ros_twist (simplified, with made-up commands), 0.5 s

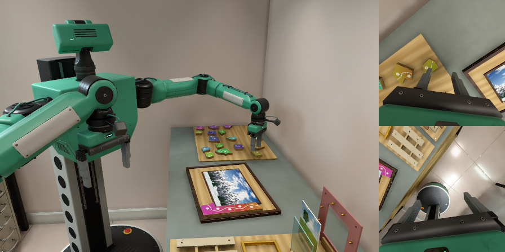R 447 -224 293, 0 -1 -100, 0 -100 1, 110. L 510 587 77, 0 -1 -100, -6 -100 1, 51. Base. Camera 981 -581 638, -57 75 -35, 80 60 -1

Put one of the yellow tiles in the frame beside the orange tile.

right_twist: {linear: {x: 0.000, y: 0.000, z: 0.000}, angular: {x: 0.00, y: 0.00, z: 0.00}}
right_gripper: {position: 0.110}
left_twist: {linear: {x: -0.098, y: 0.231, z: -0.028}, angular: {x: -0.01, y: 0.00, z: -0.51}}
left_gripper: {position: 0.051}
cmd_vel: {linear: {x: 0.000, y: 0.000}, angular: {z: 0.000}}
